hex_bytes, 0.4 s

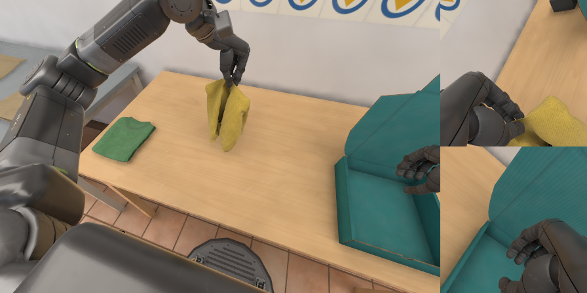R 414 363 168, 0 100 0, 32 0 95, 26, tips 15 26 124, 21 68 125, 4 67 126, -13 67 122, -28 70 109. L 28 265 410, 0 100 0, -84 0 -55, 0, tips 14 -39 125, 20 -53 126, 4 -52 126, -13 -47 122, -28 -49 109. Base. Head 18 51. Camera 565, -1 80 59, 100 2 0

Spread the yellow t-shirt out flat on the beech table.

7FC801802800800800B9580080080080080080080080080080080080080080080096E6DE77E7F8801598FFF800800800800800800800800800800800800800800800800800800800800
